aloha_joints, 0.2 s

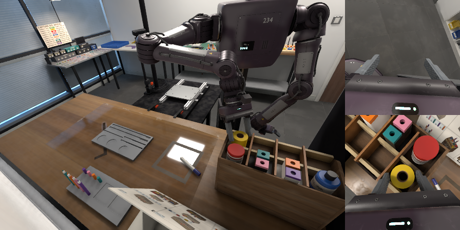R joints 87 47 -102 127 -61 -35 -39, 447 -96 1125, 47 18 -87, 36 -93 0, 64. L joints 19 8 -124 49 -68 -44 125, 18 271 723, -20 66 -72, 71 61 36, 110. Torso joints 944. Base. Camera 906 -270 1576, -79 -13 -60, -9 99 -10
[0.327, 0.138, -2.165, 0.864, -1.179, -0.761, 2.173, 1.00, 1.525, 0.818, -1.784, 2.209, -1.066, -0.605, -0.686, 0.58, 0.944, 0.000, 0.000, 0.000]

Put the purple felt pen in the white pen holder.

[0.326, 0.138, -2.166, 0.864, -1.179, -0.761, 2.174, 1.00, 1.557, 0.838, -1.759, 2.261, -1.124, -0.580, -0.632, 0.58, 0.944, 0.000, 0.000, 0.000]
